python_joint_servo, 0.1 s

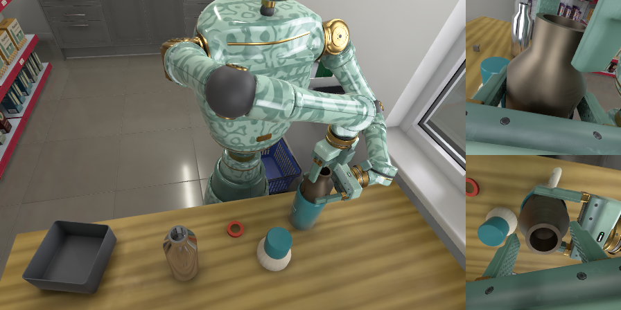R joints 114 3 -108 95 -97 86 -129, 397 43 259, 0 0 -100, -18 98 0, 70. L joints 35 35 -46 94 143 -75 118, 396 34 187, -21 -96 -18, -98 21 0, 83. Torso joints 379. Base. Camera 716 -397 817, -61 30 -73, 39 92 5
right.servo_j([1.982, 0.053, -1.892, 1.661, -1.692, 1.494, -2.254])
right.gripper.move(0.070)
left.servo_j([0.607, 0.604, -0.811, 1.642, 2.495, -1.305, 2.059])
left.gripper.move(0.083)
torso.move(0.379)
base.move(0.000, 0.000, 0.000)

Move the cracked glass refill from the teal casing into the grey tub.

right.servo_j([1.981, 0.051, -1.892, 1.661, -1.692, 1.493, -2.253])
right.gripper.move(0.066)
left.servo_j([0.607, 0.604, -0.811, 1.643, 2.496, -1.305, 2.059])
left.gripper.move(0.077)
